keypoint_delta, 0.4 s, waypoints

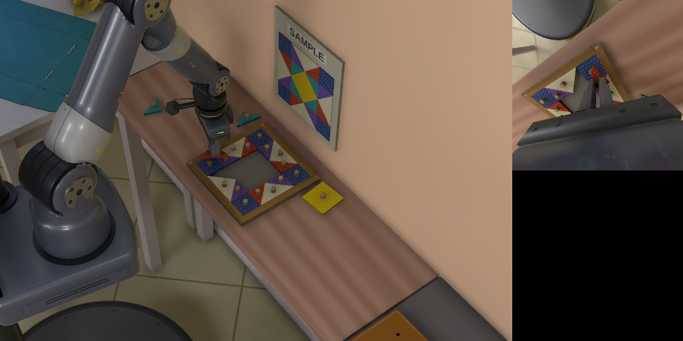R -111 1436 1314, 0 100 1, -36 -1 93, 9. Base. Camera 1496, -1 76 65, 100 1 0

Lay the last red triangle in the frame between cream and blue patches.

R521507463493499506507499491
